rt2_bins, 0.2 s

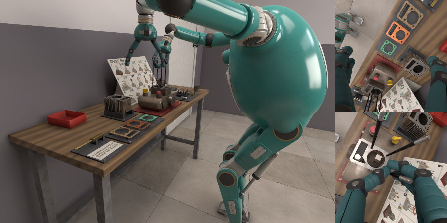R 564 -34 924, 9 51 -86, 83 44 34, 0, tips 0 -9 145, 12 2 145, -12 8 147. L 444 305 973, 0 -1 -100, 87 50 0, 126, tips 0 75 145, 12 -74 147, -12 -74 147. Base. Camera 7 1038 1063, 39 -86 -33, -91 -42 4

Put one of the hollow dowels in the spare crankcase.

0 128 127 113 150 128 128 255 128 128 128 128 128 128 128 128 128 128 128 128 128 128 128 0 128 128 128 128 128 128 128 128 128 128 128 128
